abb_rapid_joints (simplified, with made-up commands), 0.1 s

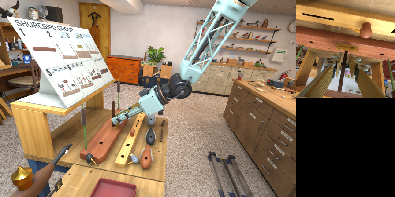R joints 29 59 99 138 34 16, 1002 -387 885, 79 -1 -61, -2 100 -4, 24. Torso joints 186. Camera 780 215 1254, 12 -92 -37, -98 -17 9
MoveAbsJ [28.6,59.1,98.5,138.3,34.0,15.9], v10, fine, tool0;
g_MoveTo 24.0;
Set_torso [186.1];

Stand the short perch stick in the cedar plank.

MoveAbsJ [28.7,58.9,98.8,138.2,34.1,15.9], v20, fine, tool0;
